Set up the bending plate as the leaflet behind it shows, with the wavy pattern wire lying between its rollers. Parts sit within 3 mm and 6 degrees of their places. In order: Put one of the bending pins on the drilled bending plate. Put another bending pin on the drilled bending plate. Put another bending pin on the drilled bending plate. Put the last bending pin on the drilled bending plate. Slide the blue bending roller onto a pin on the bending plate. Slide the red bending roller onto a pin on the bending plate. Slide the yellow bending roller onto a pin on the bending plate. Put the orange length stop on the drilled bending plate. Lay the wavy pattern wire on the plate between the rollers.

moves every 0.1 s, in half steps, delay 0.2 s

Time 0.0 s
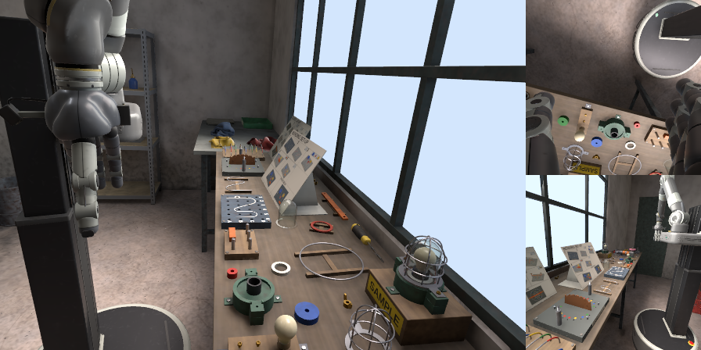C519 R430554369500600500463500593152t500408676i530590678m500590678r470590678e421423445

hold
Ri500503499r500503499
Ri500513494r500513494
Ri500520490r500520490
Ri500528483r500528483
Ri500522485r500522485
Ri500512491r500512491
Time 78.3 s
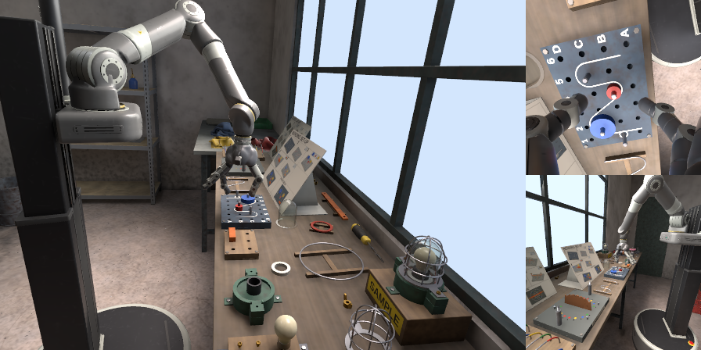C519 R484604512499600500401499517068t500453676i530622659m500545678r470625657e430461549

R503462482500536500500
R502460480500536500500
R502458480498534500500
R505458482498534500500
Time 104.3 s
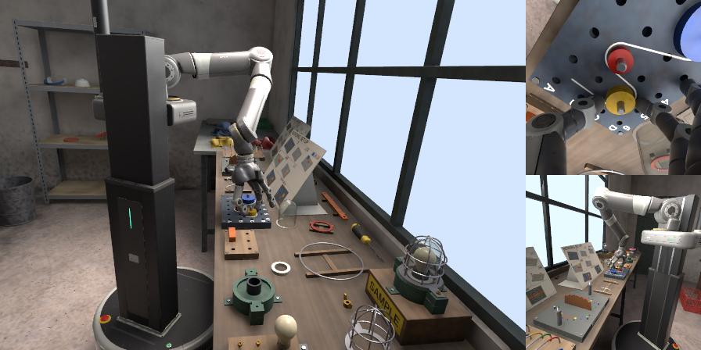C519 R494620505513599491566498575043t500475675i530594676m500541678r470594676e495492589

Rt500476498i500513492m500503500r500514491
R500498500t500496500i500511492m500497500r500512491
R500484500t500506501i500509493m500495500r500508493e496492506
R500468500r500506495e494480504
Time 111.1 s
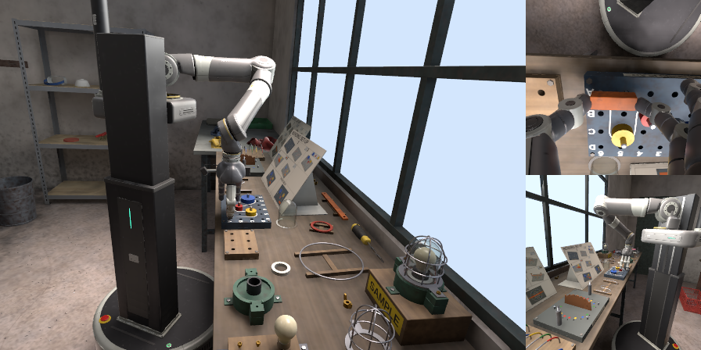C519 R477616499500600503488497599056t500459676i530595677m500539678r470595676e498501582

R500502500
R500504500500498500500
R498506500
R498508500
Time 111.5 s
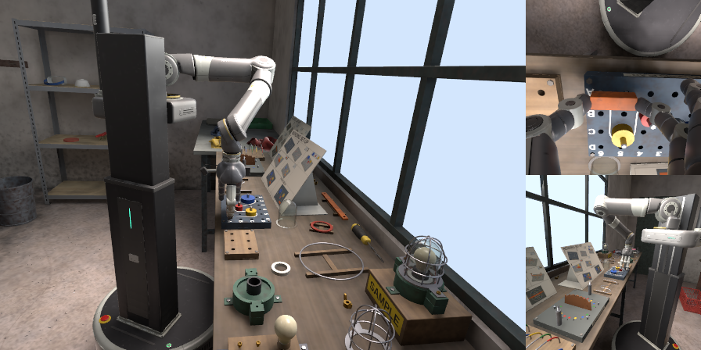C519 R477616499500600503488497599056t500459676i530595677m500539678r470595676e498501582

R500508500
R500508500
R500508500
R500508500
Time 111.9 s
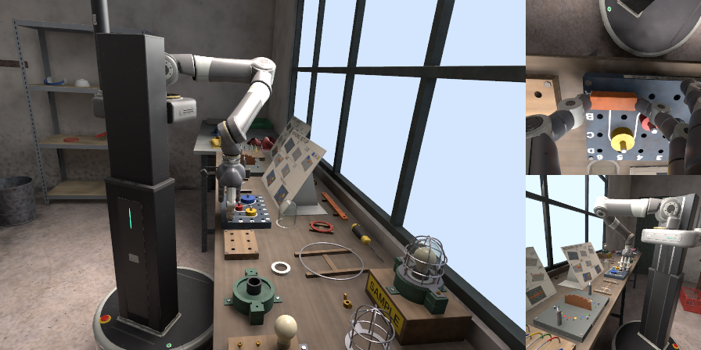C519 R477618499500600503487497599056t500459676i530595677m500539678r470595676e498502581

R500506500
hold
hold
R500502500t500509499m500487498
Rt500501500m500498500
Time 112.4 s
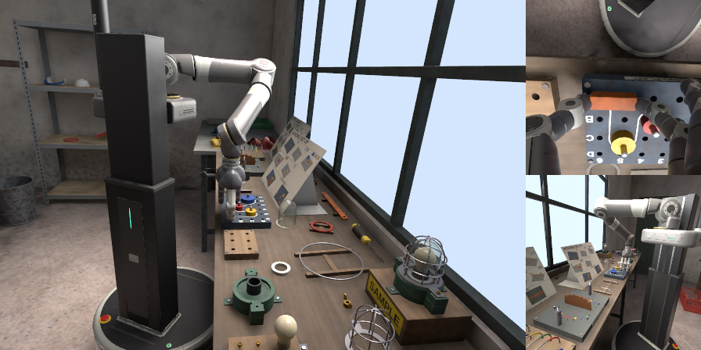C519 R477620499500600502487498599058t500459676i530595677m500540678r470595676e499503581

Rt500499500m500501500
Rt500497500m500502500
Rt500496500m500503500
Rt500494500i500505497m500505500r500505498
Ri500517491r500515492
Ri500519489r500517491
Ri500516489r500516490
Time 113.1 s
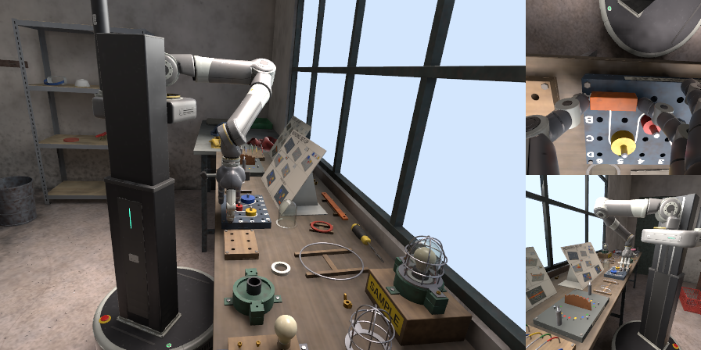C519 R477620499500600503487497599066t500454676i530597675m500544678r470598675e499503581

Ri500510492r500514490
R500494500i500511491r500512491
R500478500r500509493
R498460506
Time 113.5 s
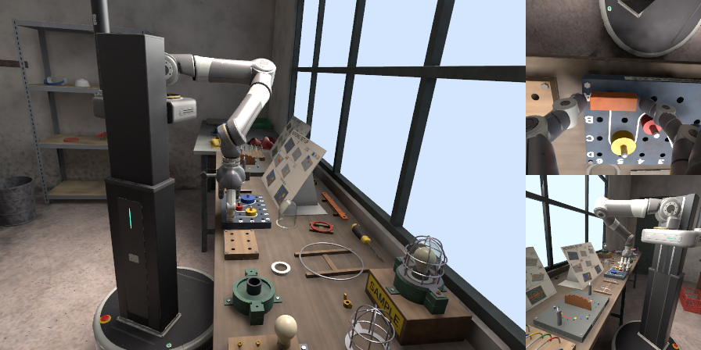C519 R477620499500600503487497599070t500452676i530617663m500546678r470618663e499503581

R500444522i500502498e489464537
R501442534r500501499e484460549
R499454534i500501499e485460539
R500472524e488474529
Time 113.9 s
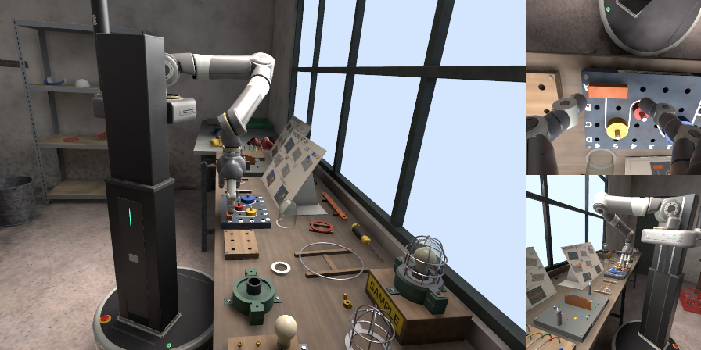C519 R477610502500600502487498599070t500452676i530624658m500546678r470623658e497498585

R501488510e495488512
hold
R500500500
hold
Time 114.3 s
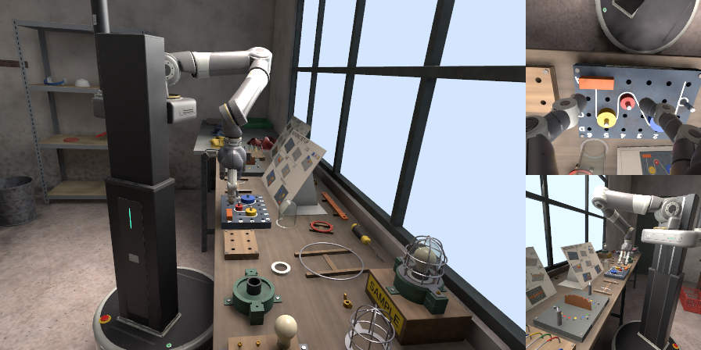C519 R477605506500600502487498599070t500452676i530624657m500546678r470623658e495492591

Rt500498501m500502501
Rt500489503m500511502
Rt500474504m500526503
Rt500465501m500532501
Rt500470499m500530498
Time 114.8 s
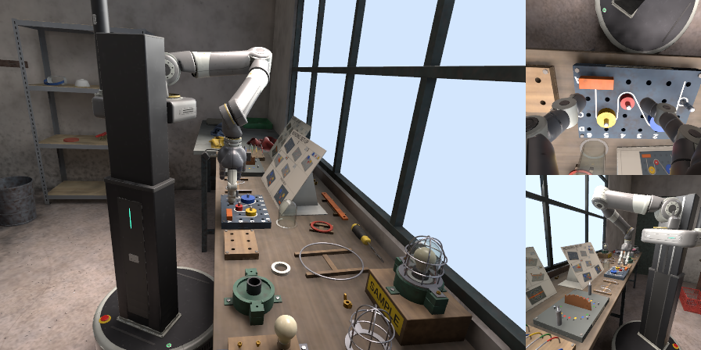C519 R477605506500600503487497599073t500451676i530624657m500547679r470623658e495492591

Rt500478496m500521496
Rm500512498
Rt500493498m500505499
hold
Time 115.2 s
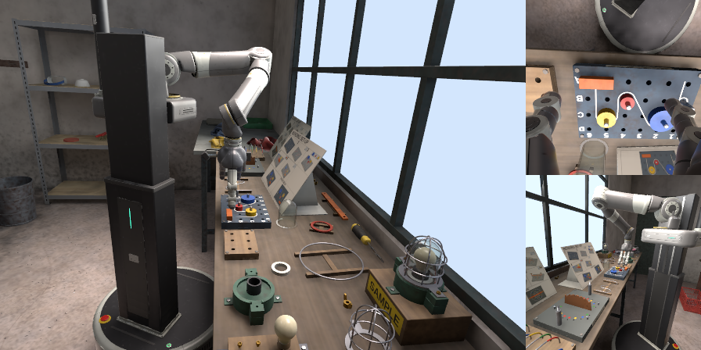C519 R477605506500600503487497599143t500416679i530624657m500583680r470623658e495492591

R501500508t500505499m500493500
R500502524500496500500t500512500m500488500e488504527
R502504546500490500500m500489499
R502504574500484500500t500509499m500490499
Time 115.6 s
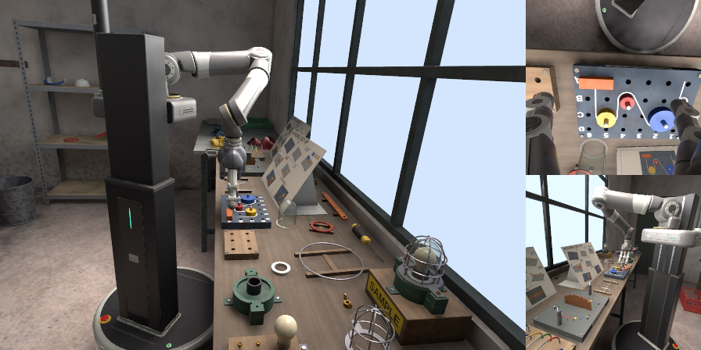C519 R477605507500600503487497599152t500409676i530624657m500588679r470623658e495492592

R505506592500480500500t500508499m500489499
R502510602500478500500t500507499m500488500e444490597
R504508604500476500500t500507500m500487500e434490598
R503506606502476502500t500507500m500487500e427486592
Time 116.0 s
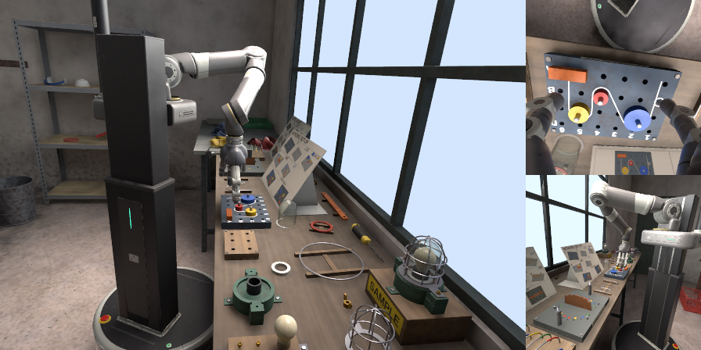C519 R477606522500600502476498597127t500422676i530624657m500573678r470623658e488490606

R503506606502476500500t500508500m500487500
R500506604502478500500t500508500m500487500
R500504604502482500500t500509500m500487497
R500504604502486500500t500509500m500488492e411474561
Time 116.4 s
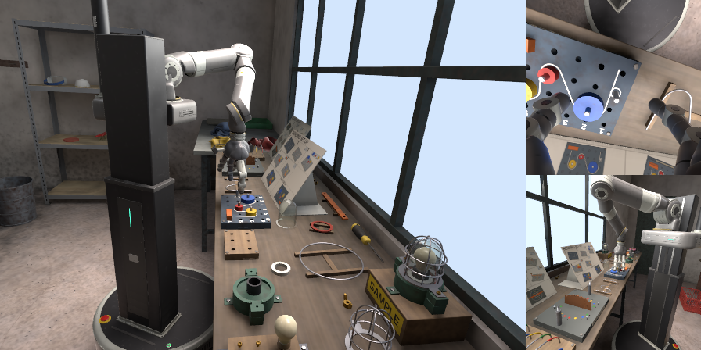C519 R478608545499600502459498591104t500430676i530624657m500557678r470623658e471487627

R498504604500486500500t500510500m500487485
R497502607500486502500t500510500m500488486
R496504605502486502500t500510500m500489491e416472533
R498510598502486500500t500510498m500490496e424484528
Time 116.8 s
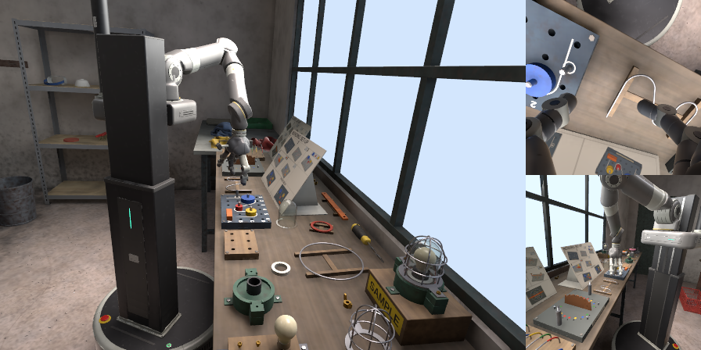C519 R478609568499600502448498585077t500440676i530624657m500540669r470623658e451481641

R498518578502488500500t500512492m500491499e444496523
R500526546502492500500t500512487m500488499
R499528514t500512484m500495500
R500516502t500511489m500495500
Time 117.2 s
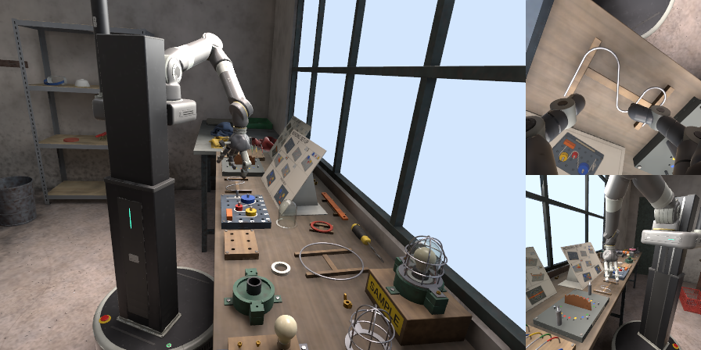C519 R477611589498600502440497580051t500452674i530624657m500527660r470623658e434477647

Rt500509494m500497500
Rt500507498
Rt500506500m500498500
Rt500505501
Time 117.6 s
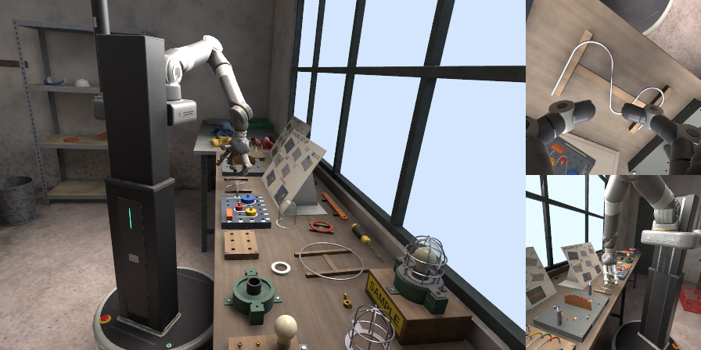C519 R477615591498600503439496579029t500467658i530624657m500520660r470623658e434480648

Rt500506500
Rt500506500
Rt500505500
Rt500505500
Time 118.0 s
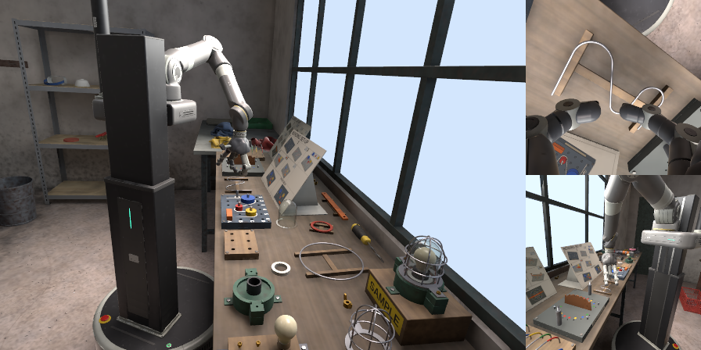C519 R477615591498600503439496579021t500473658i530624657m500518660r470623658e434480648

R502508500t500501499i500499501m500497499r500501499
R502524498i500501500m500499500
R502540498t500502499i500498502m500495498r500500499
R500546498t500502500i500499500m500501500r500503497
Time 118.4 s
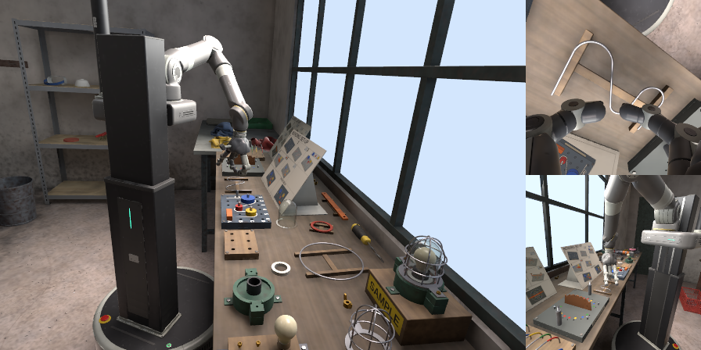C519 R477616591498600503439496579015t500479658i530624657m500517660r470623658e435480648

R500544500i500500499
R500538500i500505496m500503501r500503497e508536505
R500528500i500505496r500505496e502528506
Ri500504496
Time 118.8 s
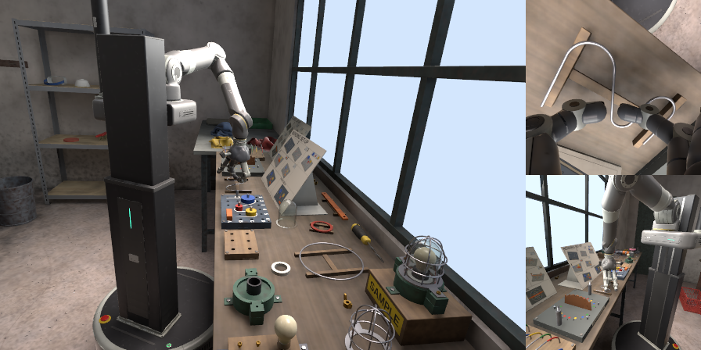C519 R477625591498600503439496579013t500480657i530620661m500516659r470621660e439488649

R500502500i500501499
Ri500501499r500503497
Ri500503497
Rt500505500i500502498m500495500r500501499
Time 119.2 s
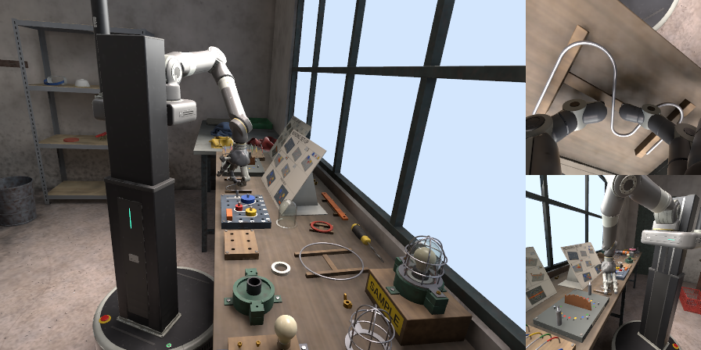C519 R477629591498600503439496579014t500480658i530622659m500517660r470624658e439492649

hold
Rm500495500
Rt500504500m500495500
Rt500503500m500495500
Rt500504500m500495500
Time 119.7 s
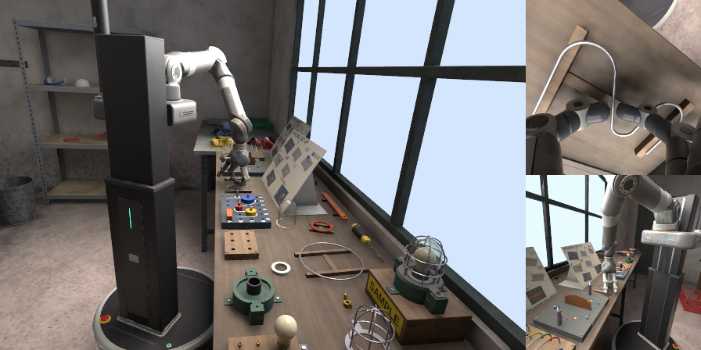C519 R477629591498600503439496579005t500484658i530622660m500513660r470622659e439492649

Rt500504500
Rt500504500
Rt500501499i500502498m500496498r500501499
Rt500501499i500499501r500499501
Ri500497502r500497502
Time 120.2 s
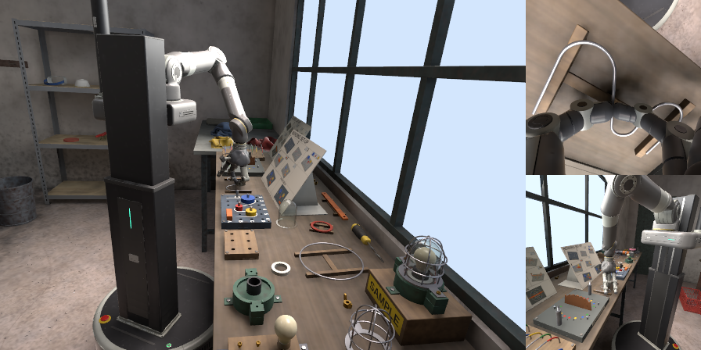C519 R477629591498600503439496579000t500488658i530621660m500508660r470621660e439492649

Ri500497502m500496498r500497503
Rt500506496m500489494
Rt500512492i500494505m500480487r500494504
Rt500517488i500492506m500474480r500493505
Rr500492506
Ri500494504m500474480r500492505
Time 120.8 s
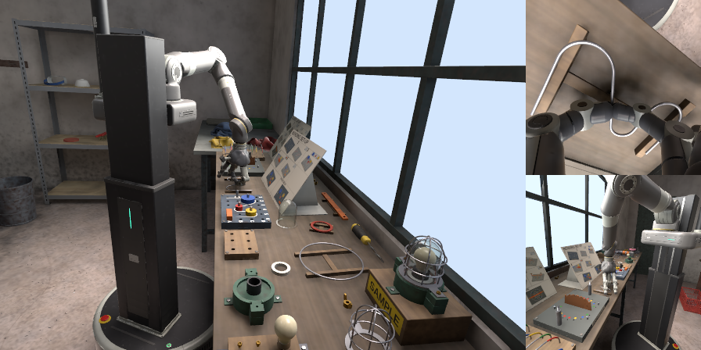C519 R477629591498600503439496579000t500488658i530617663m500507660r470617663e439492649

Ri500493504r500492505
Ri500493504r500493504
Ri500493504r500492504
Ri500493504
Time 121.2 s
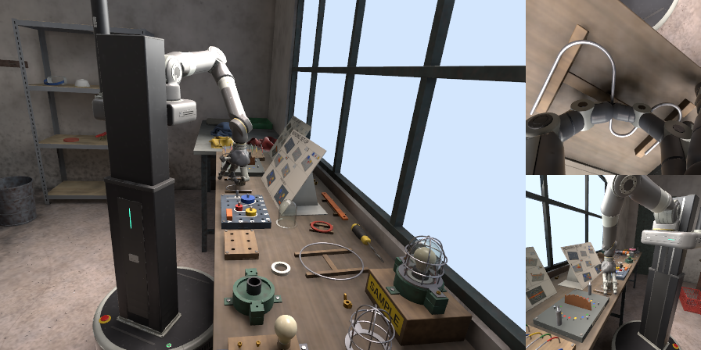C519 R477629591498600503439496579000t500489658i530608670m500507660r470607670e439492649

Ri500513491r500513491
Ri500516490r500516490
Ri500516490r500515490
Ri500513489r500515488
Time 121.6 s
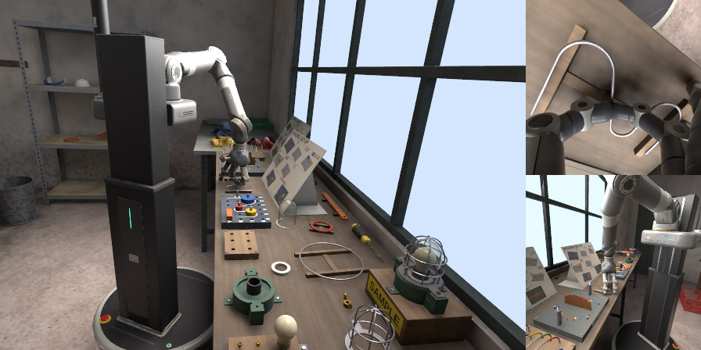C519 R477629591498600503439496579000t500489658i530603673m500507660r470604672e439492649

Ri500508493
Ri500507493
Rr500502498
hold
